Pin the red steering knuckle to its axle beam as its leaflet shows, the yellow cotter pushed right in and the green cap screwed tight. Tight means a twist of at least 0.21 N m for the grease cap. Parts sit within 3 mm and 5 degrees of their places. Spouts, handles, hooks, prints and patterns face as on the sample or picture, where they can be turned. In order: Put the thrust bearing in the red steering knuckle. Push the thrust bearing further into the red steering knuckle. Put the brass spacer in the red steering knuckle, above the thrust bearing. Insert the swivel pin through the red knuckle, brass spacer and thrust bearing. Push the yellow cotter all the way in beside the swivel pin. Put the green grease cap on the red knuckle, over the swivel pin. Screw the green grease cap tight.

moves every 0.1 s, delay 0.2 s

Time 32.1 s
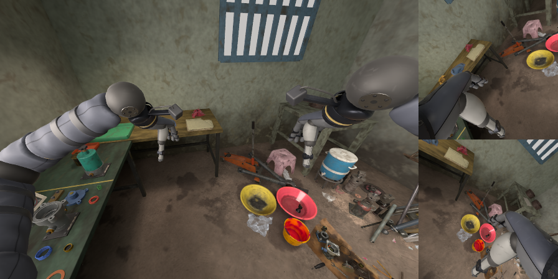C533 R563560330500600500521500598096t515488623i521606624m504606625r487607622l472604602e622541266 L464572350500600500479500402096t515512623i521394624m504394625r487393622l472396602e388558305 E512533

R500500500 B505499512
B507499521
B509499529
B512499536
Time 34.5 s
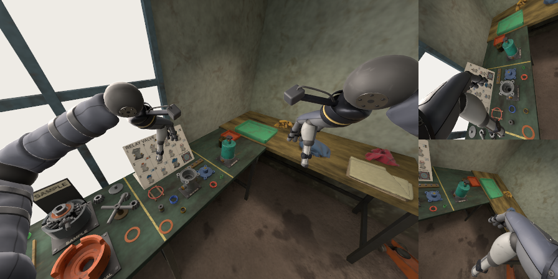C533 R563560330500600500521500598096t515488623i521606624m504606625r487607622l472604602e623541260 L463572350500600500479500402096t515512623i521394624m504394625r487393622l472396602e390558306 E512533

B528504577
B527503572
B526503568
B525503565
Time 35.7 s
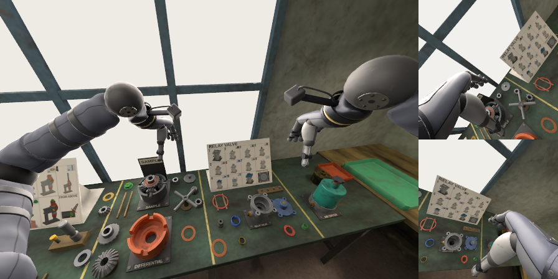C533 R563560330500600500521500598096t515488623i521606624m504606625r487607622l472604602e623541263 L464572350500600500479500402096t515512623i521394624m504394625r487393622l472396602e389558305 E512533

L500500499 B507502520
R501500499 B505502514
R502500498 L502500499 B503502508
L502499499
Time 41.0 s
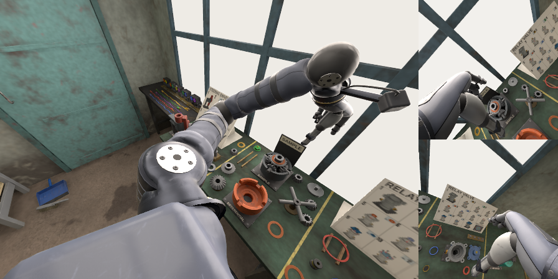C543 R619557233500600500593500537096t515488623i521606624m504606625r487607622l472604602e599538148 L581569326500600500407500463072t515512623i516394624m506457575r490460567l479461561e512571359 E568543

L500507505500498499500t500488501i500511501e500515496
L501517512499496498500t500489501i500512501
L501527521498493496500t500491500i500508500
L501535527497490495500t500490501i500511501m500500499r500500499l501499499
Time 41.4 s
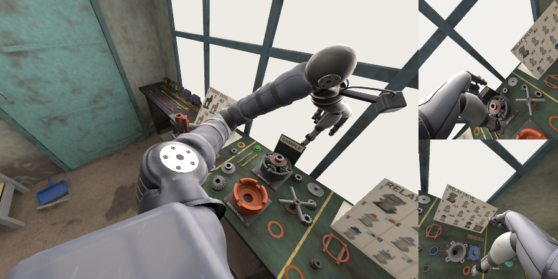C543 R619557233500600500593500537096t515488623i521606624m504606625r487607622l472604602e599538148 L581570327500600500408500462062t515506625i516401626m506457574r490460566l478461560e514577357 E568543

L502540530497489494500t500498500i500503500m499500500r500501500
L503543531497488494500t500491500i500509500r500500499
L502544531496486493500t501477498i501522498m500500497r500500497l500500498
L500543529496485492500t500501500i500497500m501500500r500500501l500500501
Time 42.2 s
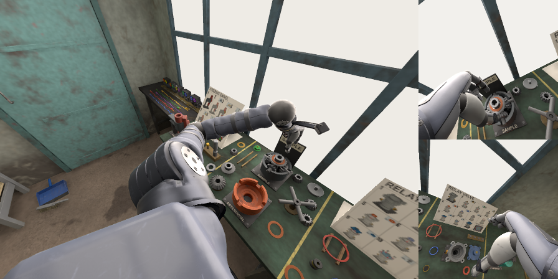C543 R619557233500600500593500537096t515488623i521606624m504606625r487607622l472604602e599538148 L582603350519598492427509432039t516490625i515416626m507457573r490460566l479461559e484593357 E568543

L465529510496485492500
L461528509496485492500
L459528507496486493500e451513475
L457529507496487494500e453526462
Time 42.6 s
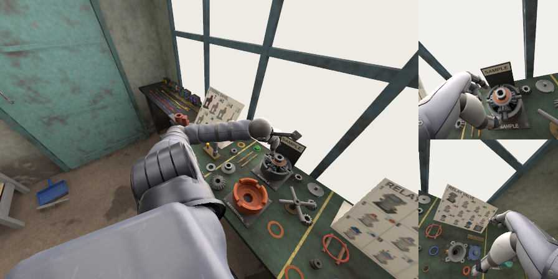C543 R619557233500600500593500537096t515488623i521606624m504606625r487607622l472604602e599538148 L572616356533594493447512416047t515496625i515411626m506456574r490460566l478461559e465594354 E568543

L455529509496487494500
L453529509496486494500
L452530509496487494500
L453529509496487494500
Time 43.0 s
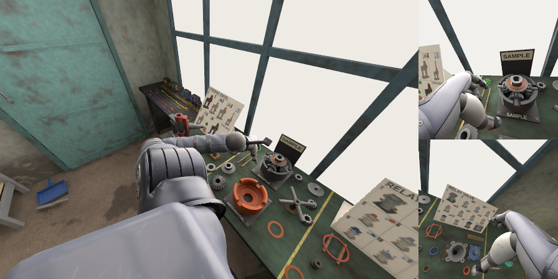C543 R619556233500600500593500537096t515488623i521606624m504606625r487607622l472604602e599537148 L554628360545589495466512407047t515496625i515411626m506456574r490460566l478461559e444601340 E568543

L453529510497488495500e468504450
L454529510497488495500e472500453
L455529510497488495500e478499455
L455528510497488494500e483499458
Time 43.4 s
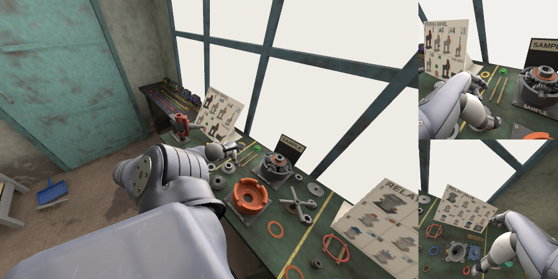C543 R619556233500600500593500537096t515488623i521606624m504606625r487607622l472604602e599537148 L534640365553585499485508401047t515496625i515411626m506456574r490460566l478461559e427606318 E568543

L455528510497489494500
L457528509497490495500
L463526509497491496500
L470524507498492496500
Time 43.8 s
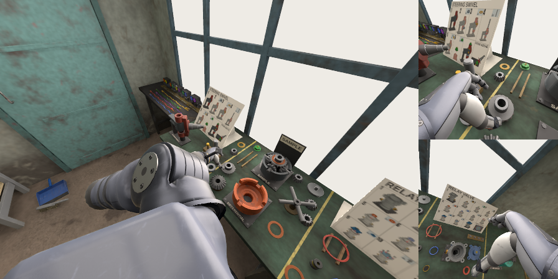C543 R619557233500600500593500537096t515488623i521606624m504606625r487607622l472604602e599538148 L514652370560580505503504400047t515496625i515411626m506456574r490460566l478461559e418604300 E568543

L482519504499495498500
L494514501
L500508500
hold
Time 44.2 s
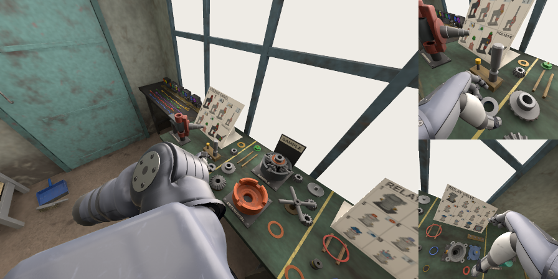C543 R619556233500600500593500537096t515488623i521606624m504606625r487607622l472604602e599537148 L502662373564577509514500401047t515496625i515411626m506456574r490460566l478461559e417605291 E568543

hold
L500500500
L500504501
L499508502
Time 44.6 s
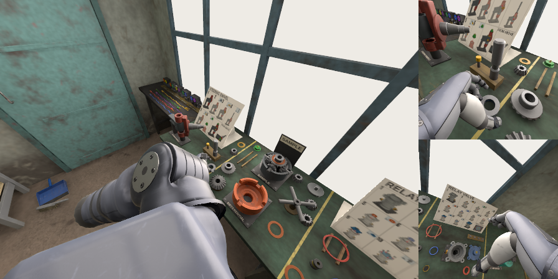C543 R619556233500600500593500537096t515488623i521606624m504606625r487607622l472604602e599537148 L501664373563577509514500401047t515496625i515411626m506456574r490460566l478461559e418606291 E568543

L499511501
L500512500
L500511500
L500509500t500497500i500503500
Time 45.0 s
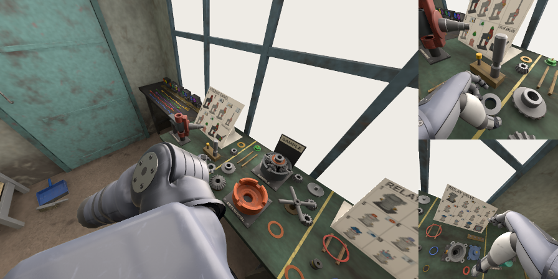C543 R619556233500600500593500537096t515488623i521606624m504606625r487607622l472604602e599537148 L501668373563577509514500401047t515496625i515411626m506456574r490460566l478461559e419607291 E568543

L500506500t500496500
Li500503500
L500501500500499500500t500496500i500503500
Li500504500
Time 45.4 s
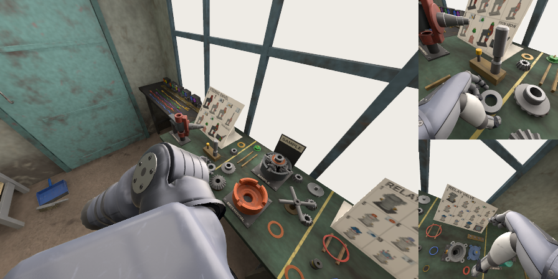C543 R619556233500600500593500537096t515488623i521606624m504606625r487607622l472604602e599537148 L501671373563577509514500401044t515494625i515413626m506456574r490460566l478461559e421610290 E568543

hold
Lt499497500i500504500
Lt499497500i500504500
Lt499496500i500504500
Li500505500
Lt499496500i500505500
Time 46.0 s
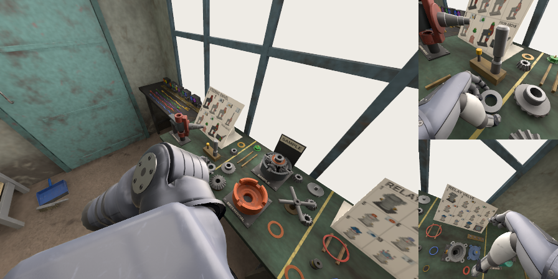C543 R619556233500600500593500537096t515488623i521606624m504606625r487607622l472604602e599537148 L501671373563577510515500401037t516490625i515419626m506456574r490460566l478461559e421610290 E568543

Lt499496500i500505500
Lt499500500i500501500
L500500500t500492499i501509498m500500499r500500499
L500494500t500484498i501517497m500500497r500500497l501500497
L499487501t501477496i502522495
L495476504500497499500m500500497r500500497e491489502
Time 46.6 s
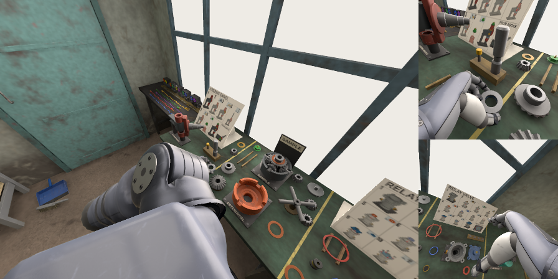C543 R619556233500600500593500537096t515488623i521606624m504606625r487607622l472604602e599538148 L501671373563577510515500401034t516488625i515422626m506456574r490460566l478461559e421610290 E568543

L488469506500494499500t502476496i503522495m500500497r500500497l501500498e491488497
L477467510500489500500t502477496i503523495m500500497l501500498e492490490
L467470514500485500500m500500497r500500497l500500498e494493487
L460475518501483500500m500500497r500500497l500500498e495494487
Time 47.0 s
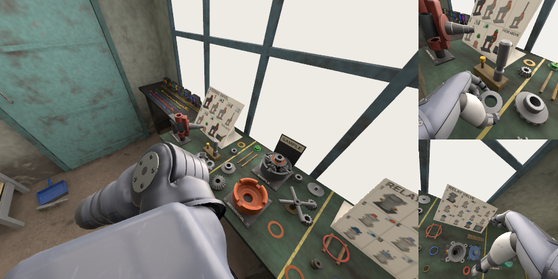C543 R619556233500600500593500537096t515488623i521606624m504606625r487607622l472604602e599537148 L498663375563577512520500402032t515487624i515424625m506456570r490460562l479461556e418606289 E568543

L457481520501484500500
L455487521500485500500m500500497r500499498l500499498e501501490
L454492522500485500500e506508491
L456494524500485500500e505507497
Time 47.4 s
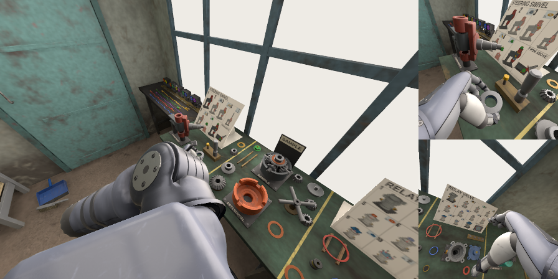C543 R619557233500600500593500537096t515488623i521606624m504606625r487607622l472604602e599538148 L482652383558576527542500409032t515487624i515424625m506456566r490460559l479460554e415603284 E568543

L457497526500485500500m500499498r500499498l500499499e503504505
L457499528501486500500e502503511
L459500531501487500500
L463500534500487500500r499498499l500499499
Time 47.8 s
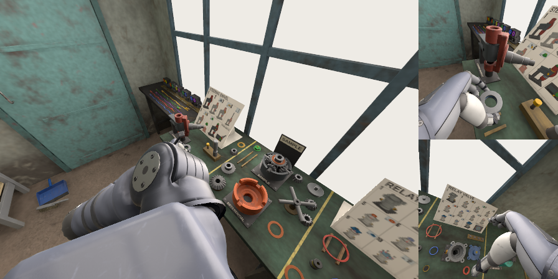C543 R619557233500600500593500537096t515488623i521606624m504606625r487607622l472604602e599538148 L462649394551577539561500421032t515487624i515424625m506456564r490459557l478459552e417605283 E568543

L467501537500487501500
L475501538500488501500e511508531
L483500536500490500500e511505532
L494499527500494500500e510504525
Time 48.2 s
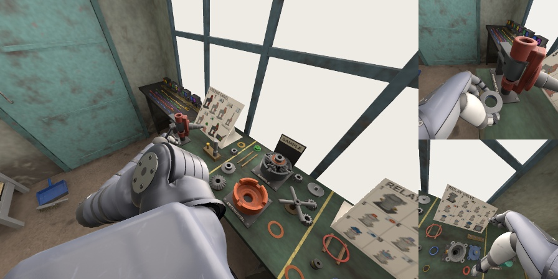C543 R619556233500600500593500537096t515488623i521606624m504606625r487607622l472604602e599537148 L446650409543576548575500434032t515487624i515424625m506455563r490457556l478458551e419607292 E568543

L501499516501497501500e508503516
L503499507
hold
L501499499500500500500
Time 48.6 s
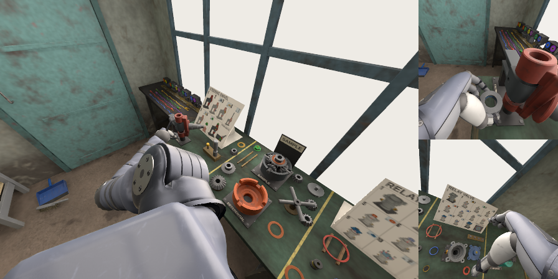C543 R619557233500600500593500537096t515488623i521606624m504606625r487607622l472604602e599538147 L441650421538576552581500442032t515487624i515424625m506455563r490457556l478458551e423609303 E568543

hold
L500499500
L502499502498500500500
L504499505497500500500
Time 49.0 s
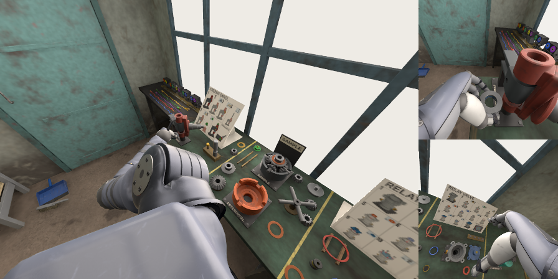C543 R619557233500600500593500537096t515488623i521606624m504606625r487607622l472604602e599538148 L442650422537576553581500442032t515487624i515424625m506455563r490457556l478458551e424609304 E568543

L505499506
L505499506
L504499505
L504499505
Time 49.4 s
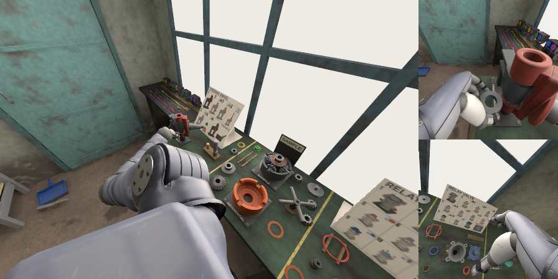C543 R619557233500600500593500537096t515488623i521606624m504606625r487607622l472604602e599538148 L443650423537578551581499442032t515487624i515424625m506455563r490457556l478458551e424609306 E568543

L505500507
L507499510
L508499510
L506500508
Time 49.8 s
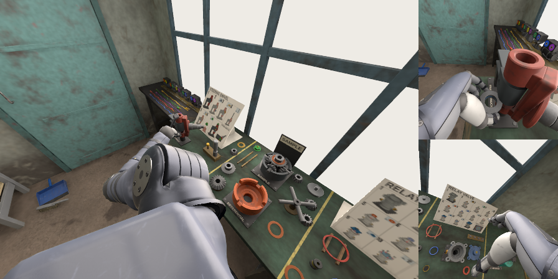C543 R619557233500600500593500537096t515488623i521606624m504606625r487607622l472604602e599538148 L445650426537578551581499442032t515487624i515424625m506455563r490457556l478458551e426609309 E568543

L504499505
hold
hold
hold
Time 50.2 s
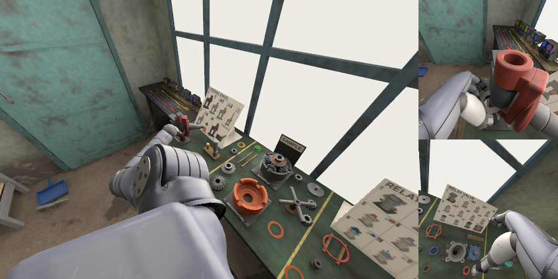C543 R619557233500600500593500537096t515488623i521606624m504606625r487607622l472604602e599538148 L448650430537578551581499442032t515487624i515424625m506455563r490457556l478458551e428610313 E568543

Lt501488499i501511499
Lt499500500i500501500
Lt500502500i500499500
L499500499t500503500i500498500
Lt501503500i500497500
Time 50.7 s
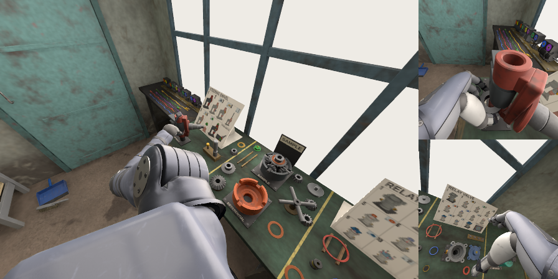C543 R619557233500600500593500537096t515488623i521606624m504606625r487607622l472604602e599538148 L448650430537578551581499442033t515487624i515423625m506455563r490457556l478458551e428610313 E568543

Lt500504500i500494500m500501503r500501502l500501501
L500500500t500502500m500500506r501503503l501502505
Lt501500500m500500506r500502506l500501503
Lt500499500m500500506r500501504l501502505
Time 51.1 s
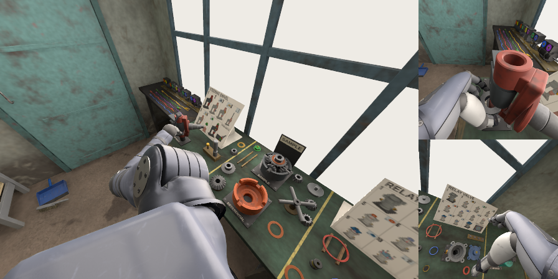C543 R619557233500600500593500537096t515488623i521606624m504606625r487607622l472604602e599538148 L448650430537578551581499442039t515491624i515419625m506456563r490457556l478458551e428610313 E568543

Lt500499500m500501505l500500503
Lm500501504r500500502
Lm500500503r500500502l500500502
Lr500500502
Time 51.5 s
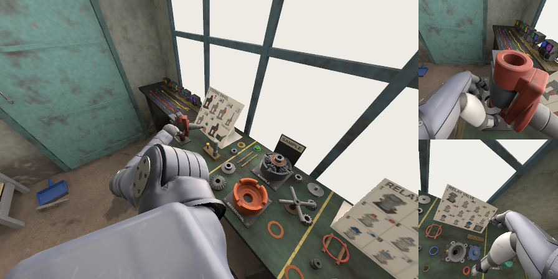C543 R619557233500600500593500537096t515488623i521606624m504606625r487607622l472604602e599538148 L448650430537578551581499442040t515491624i515416625m506456571r490460561l478460556e428610313 E568543

Lr500500502
Lr500500502l501500501
L498500497r500500502
L495500493
L493500490r500500501l500501501
L493499489501500500500
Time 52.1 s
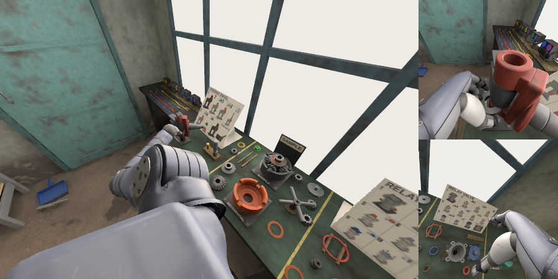C543 R619557233500600500593500537096t515488623i521606624m504606625r487607622l472604602e599538148 L448650429537578551581499442040t515491624i515416625m506456574r490460565l479460559e428610313 E568543

L494501490503500498500t500492500i500508500
L496502493505500496500t500488500i500512500e498505486
L497502494507500496500t500489500i500512500e500507485
L497502494508500496500t500490500i500512500
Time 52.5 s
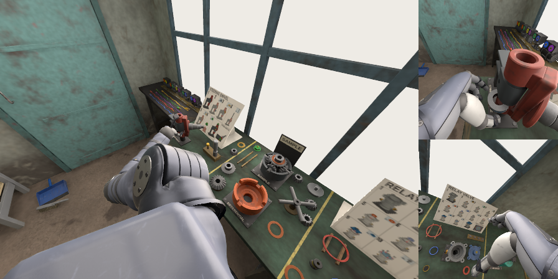C543 R619557233500600500593500537096t515488623i521606624m504606625r487607622l472604602e599538148 L445650425538576552581499442038t515490624i515417625m506456574r490460566l478461560e426610307 E568543

L497503494507500495500t500491500i500506500
L497502494506500496500t500492500i500506500
L499501497504500497500t501497499i501507499l501500499
L502501502t500498500i500502500l501500500
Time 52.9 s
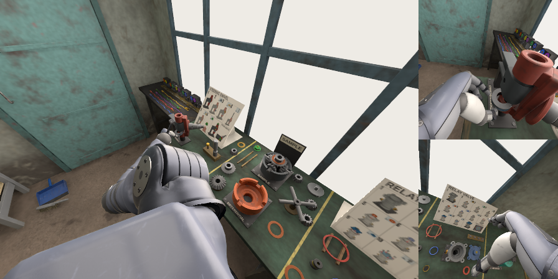C543 R619556233500600500593500537096t515488623i521606624m504606625r487607622l472604602e599537148 L444651423543568560581500442017t515476625i515432626m506456574r490460566l478461560e427614301 E568543

L504501506t500495499i501506499l501500499
L505500507t500499500i500498500l500499500
L505499507l500499500
L505499507l500500501
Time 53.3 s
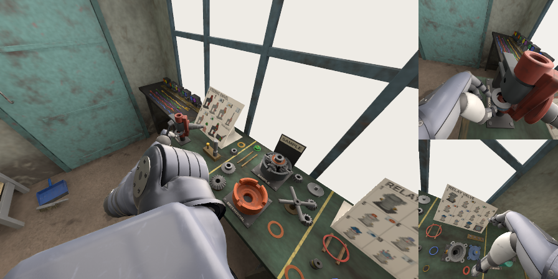C543 R619556233500600500593500537096t515488623i521606624m504606625r487607622l472604602e599537148 L444651423545564562581500442010t515472624i515436625m506456574r490460566l479461560e428615300 E568543

L505500507
L504501506i499499500
L504500505
L503500504
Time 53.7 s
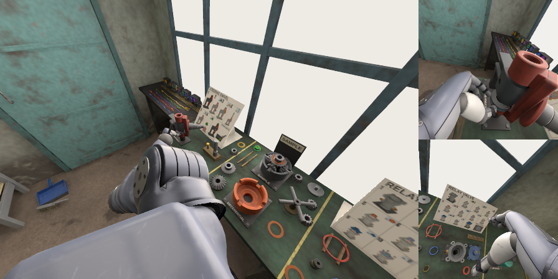C543 R619556233500600500593500537096t515488623i521606624m504606625r487607622l472604602e599537148 L446651426545564562581500442011t515471624i515435625m506456574r490460566l479461560e430616303 E568543

L502500503
hold
Lt501495499i501505499m500500499r500500499l500500499
Lm500500497r500500497l501500497
